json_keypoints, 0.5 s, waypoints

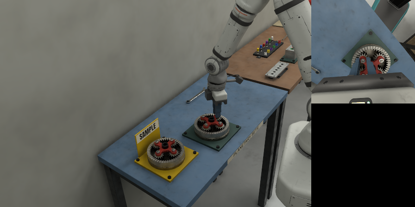R 445 -120 75, 0 0 -100, -57 82 0, 20. Base. Camera 143 881 814, 42 -73 -54, -89 -44 -11
{"arm": {"points": [445.8, -120.1, 194.7, 456.6, -136.2, 74.6, 434.0, -103.6, 74.8]}, "base": [0.0, 0.0, 0.000]}

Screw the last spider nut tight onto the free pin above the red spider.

{"arm": {"points": [436.3, -116.4, 275.0, 452.7, -140.8, 154.9, 418.7, -91.7, 155.2]}}
